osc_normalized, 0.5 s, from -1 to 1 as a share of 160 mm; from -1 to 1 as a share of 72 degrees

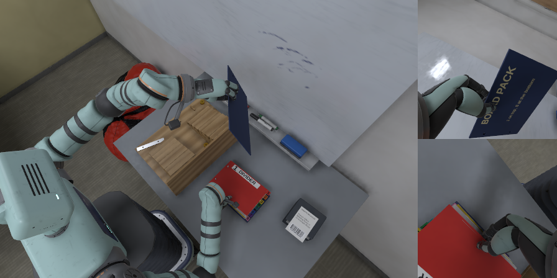R 481 -201 821, 74 2 -68, -67 -5 -74, 1, tips 16 32 105, 19 46 107, 8 45 105. L 585 -111 1343, 56 -11 -82, -62 60 -51, 0, tips 12 -33 104, 18 -43 105, 4 -44 105. Base. Camera 308 -381 1872, 26 37 -89, 73 -68 -8

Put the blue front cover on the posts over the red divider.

[-0.162, -0.014, -0.006, 0.021, -0.072, -0.002, 0.64, -0.018, -0.044, 0.002, 0.001, 0.048, -0.002, -0.012, 0.073, 0.009, -0.105, -0.131, 0.151, -0.052, -0.041, 0.099, 1.00, 0.000, 0.000, 0.000, 0.000, 0.000, 0.000, 0.000, 0.000, 0.000, 0.000, 0.000, 0.000]
